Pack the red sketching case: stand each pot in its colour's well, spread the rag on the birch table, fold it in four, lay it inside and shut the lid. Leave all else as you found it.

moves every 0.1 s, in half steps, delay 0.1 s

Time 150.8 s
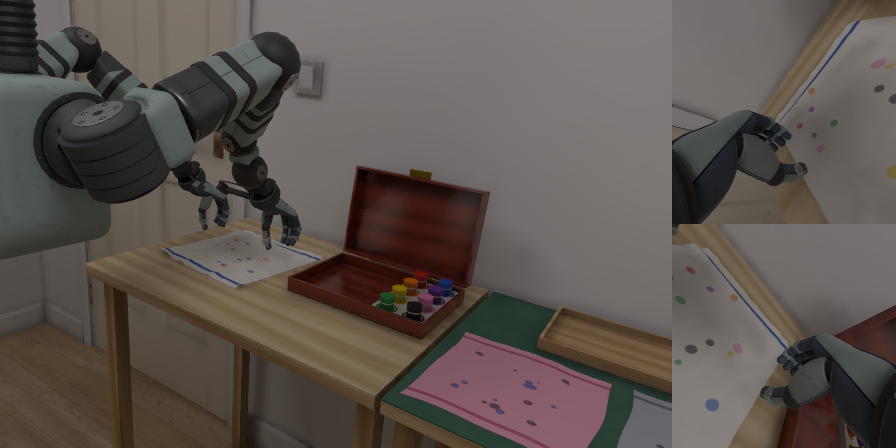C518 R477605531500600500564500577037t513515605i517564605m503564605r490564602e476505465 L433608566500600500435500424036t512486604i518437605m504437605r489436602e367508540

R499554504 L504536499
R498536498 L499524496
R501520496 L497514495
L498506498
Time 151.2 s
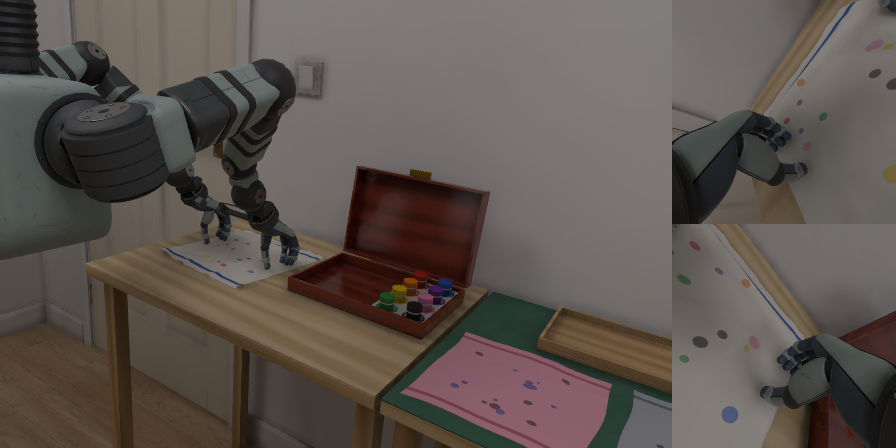C518 R477616532500600500564500577037t513515605i517564605m503564605r490564602e474515469 L434616567500600500435500424036t512486604i518437605m504437605r489436602e370514542

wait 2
R500500498
Lt500499500m499499500
Li500499500
hold
Rt499501500
hold
R498502498
R500504498 L500504498m500499501
hold
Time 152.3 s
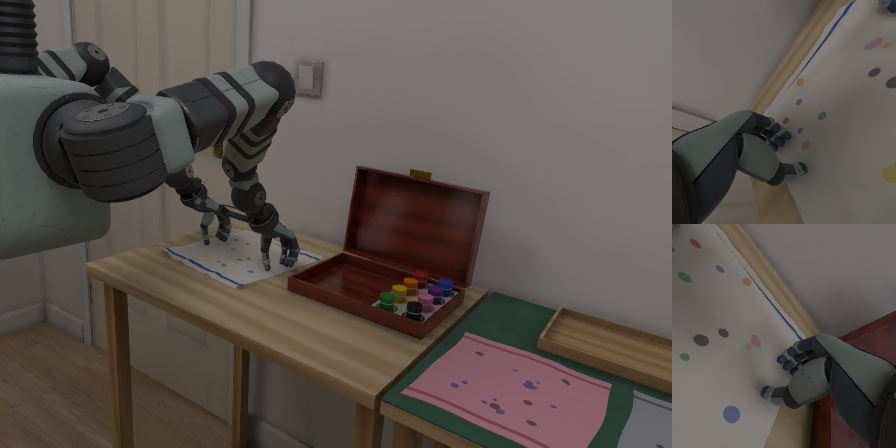C518 R477616532500600500564500577036t512515605i517564605m503564605r490564602e474516470 L434616567500600500435500424036t512485604i518437605m503436605r489436602e370515542

hold
R500504498 Lt501499501m501499501
L498504498
Rm501499500
Lm500498500
Rt500502500i500499500m500498500r500498500 Lt501496500i500502500m500502500r500502500
Rt500505500i500496500m500495500r500495500 Lt500493499i500505500m500505500r500505500
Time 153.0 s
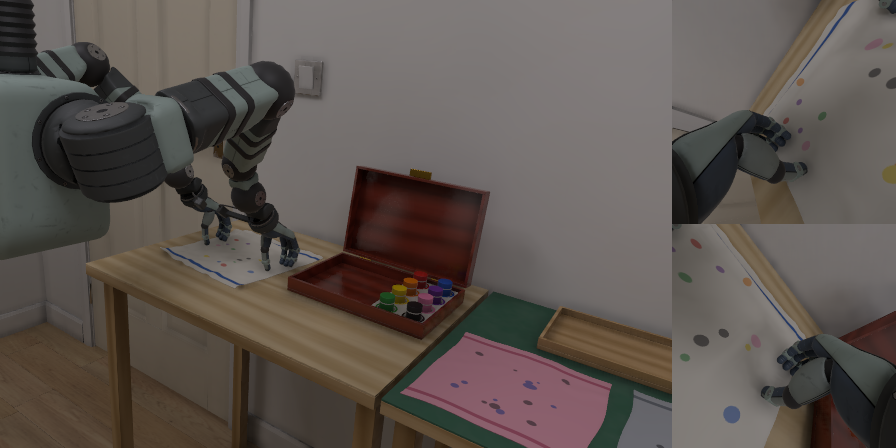C518 R477616532500600500564500577036t512515605i517564605m504563605r490564602e474516470 L434616567500600500435500424036t512485605i518436605m504436605r489436602e371515542

Li500505500
Rt500505500i500496500m500495500r500495500 Lt500493500i500505500m500505500r500505500
Rt500505500i500496500m500495500r500495500 Li500505500m500505500r500505500
Rt500505500i500496500m500495500r500495500 Lt500496500i500505500m500505500r500505500
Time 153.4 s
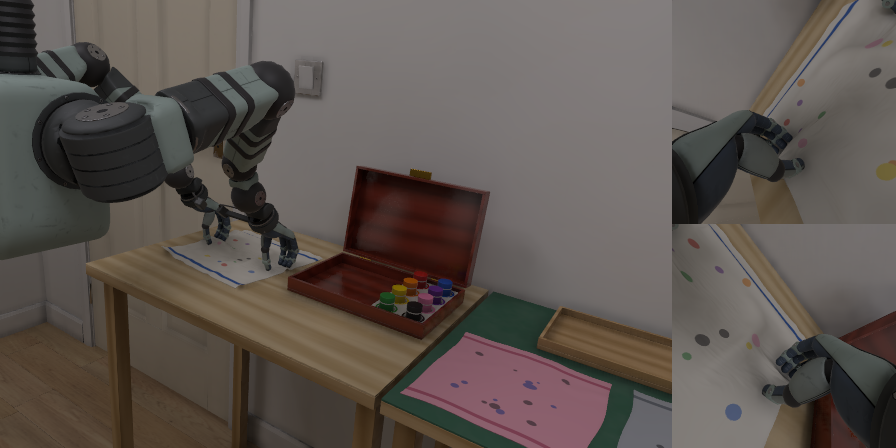C518 R477616532500600500564500577028t512518605i517559605m504558605r490558602e474516470 L434616567500600500435500424025t512479605i518442605m504442605r489442602e371515542

Rt500505500i500496500m500495500r500495500 Lt500494500i500506500m500505500r500505500
Rt501506500i500496500m500495500r500495500 Li500506500m500505500r500505500
Rt501506500i500496500m500495500r500495500 Lt501494500i500506500m500505500r500505500
Rt501506500i500496500m500495500r500495500 Lt501493499i500506500m500505500r500505500
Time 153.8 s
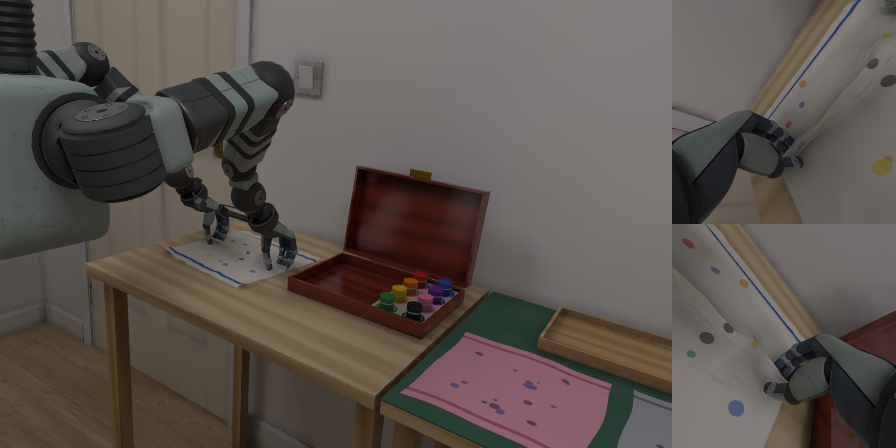C518 R477616532500600500564500577019t512522605i517554605m504552605r490552602e474516470 L434616566500600500435500424015t512476605i518448606m504448605r489448602e371515542

Rt500507500i500496500m500495500r500495500 Lt501492499i500506500m500505500r500505500
Rt500507499i500496500m500494499r500495500 Li500507500m500505500r500505500
Rt500507499i500495500m500494499r500495500 Lt500497500i500508499m500505500r500505500
Rt501507499i500495500m500495500r500495500 Lt500501500i500508498m500505500r500505500
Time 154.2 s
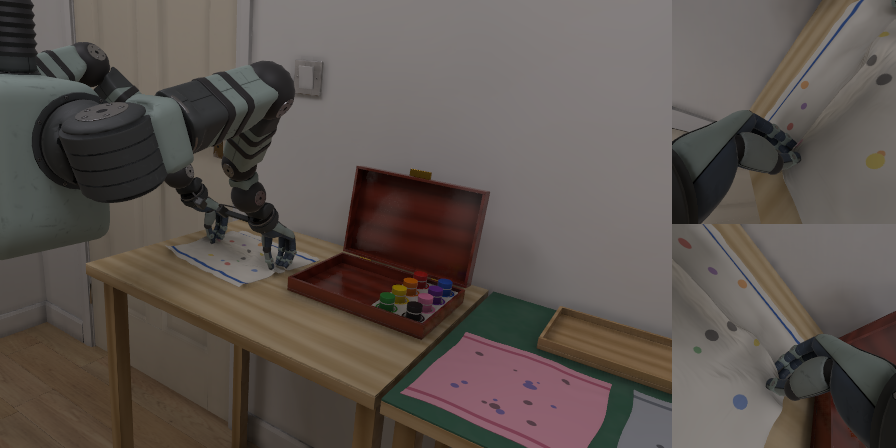C518 R477616532500600500564500577006t512528605i517549605m504545605r490545602e474516470 L434616567501600500435501424003t513470605i518455606m504455606r489455602e371515542

Ri500495500m500496500r500495500 Li500504499m500506500r500505500
Rt501505500i500494500m500495500r500495500 Lm500506499r500505500
Rt501501500i500494500m500494500r500496500 Lt501490497i499507497m500502498r500504500
Ri500493498 Lt503473489i498516493m500505496
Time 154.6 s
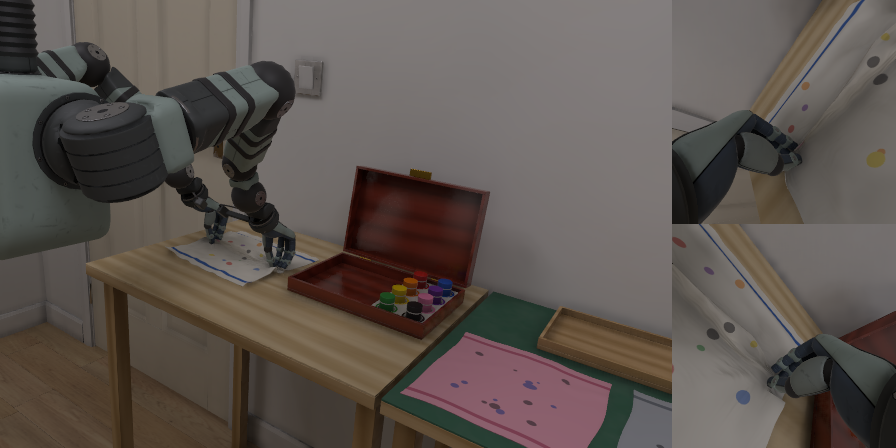C518 R477616532500600500564500577002t512529605i518546606m503542606r489540603e474516470 L434616567500600500435501424002t513472605i518457606m504459606r489460602e371515542

Rt501512497i500493498m500497498 Lt506460477i497524486m501510493
Rt503530487i498485493m501493495 Lt507458473i497526485m501512493
Rt506543475i497477487m501489492 Li497526484
Rt508544471i496475485m501486491
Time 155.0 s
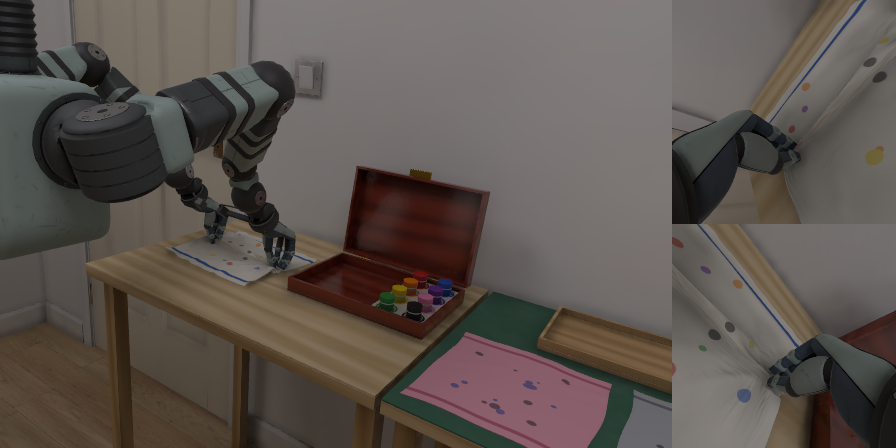C518 R477616532500600500564500577000t512531605i520542605m505542606r490538602e474516470 L434616567500600500435500424000t513469604i518458606m503459605r489462602e371515542

Ri495476486 Lt506459473i496527484m501512493
hold
Ri497475485
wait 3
R501492496 L498490500
R501474496 L498472500
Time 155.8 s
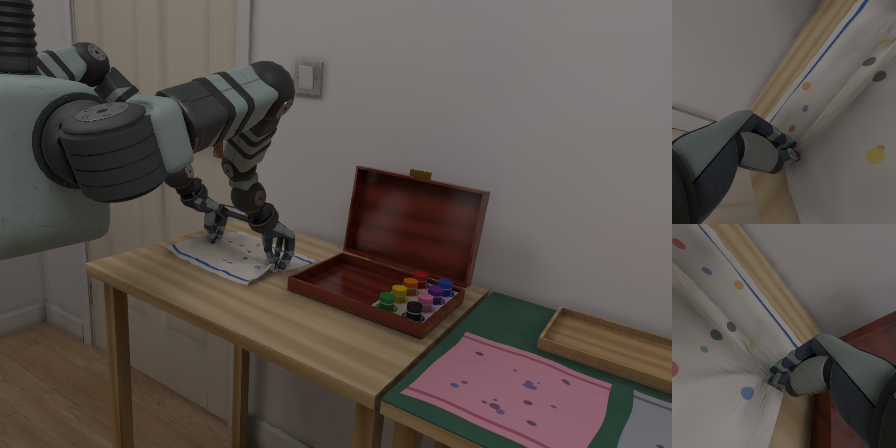C518 R477616532500600500564500577000t511532605i518542605m503542606r490538602e474516470 L434616567500600500435500424000t513468604i518457606m504459605r489462602e371515542

R500450498 L498450498m501512493
R501430496 L499428496
R503414496e506450477 L498412498t506459473i495528483
R505404505 L503404505500498500500
